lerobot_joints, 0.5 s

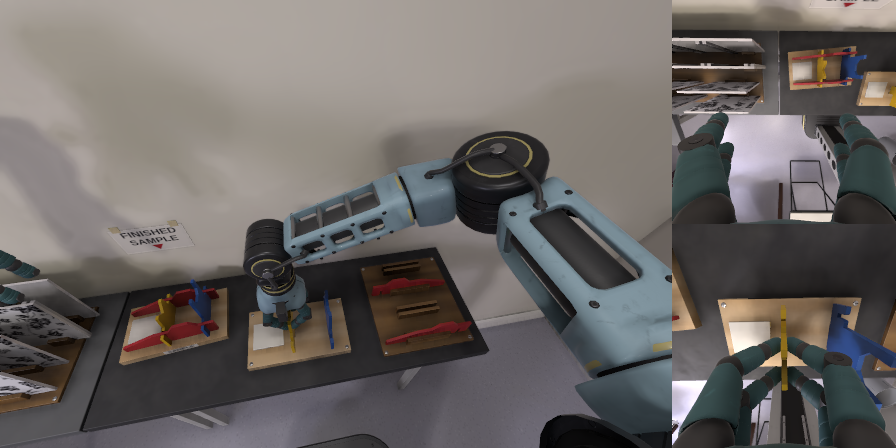R joints 92 7 -112 95 -89 69 -2, 383 40 88, -1 -1 -100, 0 -100 1, 0, tips 19 -7 130, 19 8 131, -19 8 130, -19 -7 131. L joints 149 88 -129 110 -81 108 -67, 381 424 316, 0 0 -100, 0 -100 0, 112, tips 19 66 131, 19 -66 131, -19 -66 131, -19 66 131. Torso joints 721. Base. Head -10 48. Camera 131 -11 631, 66 -12 -74, -17 -99 0
{"right_j1.pos": 92.2, "right_j2.pos": 6.5, "right_j3.pos": -111.8, "right_j4.pos": 95.2, "right_j5.pos": -89.4, "right_j6.pos": 68.9, "right_j7.pos": -1.8, "right_grip.pos": 0, "right_thumb_x.pos": 18.6, "right_thumb_y.pos": -7.4, "right_thumb_z.pos": 130.1, "right_index_x.pos": 18.6, "right_index_y.pos": 7.6, "right_index_z.pos": 131.2, "right_middle_x.pos": -18.6, "right_middle_y.pos": 7.9, "right_middle_z.pos": 130.3, "right_ring_x.pos": -18.6, "right_ring_y.pos": -7.3, "right_ring_z.pos": 130.8, "left_j1.pos": 148.8, "left_j2.pos": 87.7, "left_j3.pos": -128.9, "left_j4.pos": 110.1, "left_j5.pos": -81.0, "left_j6.pos": 107.8, "left_j7.pos": -66.9, "left_grip.pos": 100, "left_thumb_x.pos": 18.6, "left_thumb_y.pos": 66.1, "left_thumb_z.pos": 131.0, "left_index_x.pos": 18.6, "left_index_y.pos": -66.0, "left_index_z.pos": 131.1, "left_middle_x.pos": -18.6, "left_middle_y.pos": -66.0, "left_middle_z.pos": 131.1, "left_ring_x.pos": -18.6, "left_ring_y.pos": 66.1, "left_ring_z.pos": 131.0, "t1.pos": 720.6, "forward.pos": 0.0, "left.pos": 0.0, "turn_left.pos": 0.0, "pan.pos": -9.9, "tilt.pos": 47.9}

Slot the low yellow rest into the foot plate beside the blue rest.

{"right_j1.pos": 90.7, "right_j2.pos": 6.0, "right_j3.pos": -112.9, "right_j4.pos": 94.0, "right_j5.pos": -90.5, "right_j6.pos": 67.8, "right_j7.pos": -2.0, "right_grip.pos": 0, "right_thumb_x.pos": 18.6, "right_thumb_y.pos": 18.4, "right_thumb_z.pos": 113.4, "right_index_x.pos": 18.6, "right_index_y.pos": -31.8, "right_index_z.pos": 98.7, "right_middle_x.pos": -18.6, "right_middle_y.pos": -28.0, "right_middle_z.pos": 102.3, "right_ring_x.pos": -18.6, "right_ring_y.pos": 31.3, "right_ring_z.pos": 99.5, "left_j1.pos": 148.7, "left_j2.pos": 87.5, "left_j3.pos": -129.0, "left_j4.pos": 109.9, "left_j5.pos": -80.9, "left_j6.pos": 107.7, "left_j7.pos": -67.0, "left_grip.pos": 100, "left_thumb_x.pos": 18.6, "left_thumb_y.pos": 66.1, "left_thumb_z.pos": 131.0, "left_index_x.pos": 18.6, "left_index_y.pos": -66.0, "left_index_z.pos": 131.1, "left_middle_x.pos": -18.6, "left_middle_y.pos": -66.0, "left_middle_z.pos": 131.1, "left_ring_x.pos": -18.6, "left_ring_y.pos": 66.1, "left_ring_z.pos": 131.0, "t1.pos": 720.5, "forward.pos": 0.0, "left.pos": -0.2, "turn_left.pos": 0.0, "pan.pos": -9.9, "tilt.pos": 47.9}
